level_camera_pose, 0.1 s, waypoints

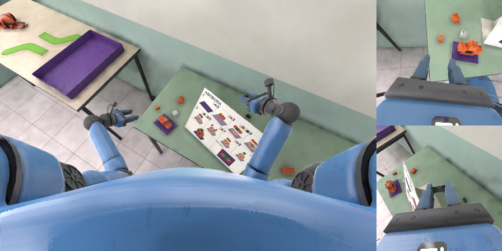R 265 582 406, -28 63 72, 92 -5 40, 30. L -319 771 417, 52 65 55, 72 0 -69, 46. Base. Camera 891, 0 91 41, 100 0 0
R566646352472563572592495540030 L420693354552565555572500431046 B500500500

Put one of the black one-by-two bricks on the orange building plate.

R529644353464561571589499546000
